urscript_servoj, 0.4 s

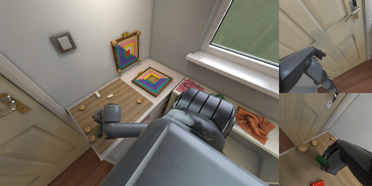R joints -9 27 -39 132 -7 -76 36, 417 -112 62, 0 -1 -100, 99 17 0, 17, tips 17 30 123, 25 63 125, 6 64 124, -13 41 61. L joints 1 45 24 119 49 -90 5, 495 472 235, 0 0 -100, -100 0 0, 96, tips 17 13 122, 29 -106 123, 6 -107 125, -18 -107 121. Torso joints 690. Base. Head -50 51. Camera 99 -57 640, 40 -49 -78, -77 -64 0
servoj([-0.1653, 0.4742, -0.6873, 2.2972, -0.1181, -1.3307, 0.6257]) # right
rq_move(209) # right
set_thumb([0.017, 0.030, 0.123]) # right
set_index([0.025, 0.063, 0.125]) # right
set_middle([0.006, 0.064, 0.124]) # right
set_ring([-0.013, 0.041, 0.061]) # right
servoj([0.0114, 0.7873, 0.4119, 2.0687, 0.8620, -1.5660, 0.0931]) # left
rq_move(0) # left
set_thumb([0.017, 0.013, 0.122]) # left
set_index([0.029, -0.106, 0.123]) # left
set_middle([0.006, -0.107, 0.125]) # left
set_ring([-0.018, -0.107, 0.121]) # left
set_torso([0.690])
set_base([0.000, 0.000, 0.0000])
set_head([-0.8775, 0.8881])

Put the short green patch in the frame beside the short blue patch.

servoj([-0.3911, 0.6345, -0.4344, 2.4776, 0.0538, -1.2524, 0.5371]) # right
rq_move(249) # right
set_thumb([0.018, 0.041, 0.120]) # right
set_index([0.024, 0.057, 0.123]) # right
set_middle([0.006, 0.060, 0.123]) # right
set_ring([-0.013, 0.041, 0.058]) # right
servoj([0.0122, 0.7875, 0.4113, 2.0669, 0.8620, -1.5654, 0.0925]) # left
set_base([0.000, 0.000, -0.0003])
set_head([-0.8758, 0.8881])
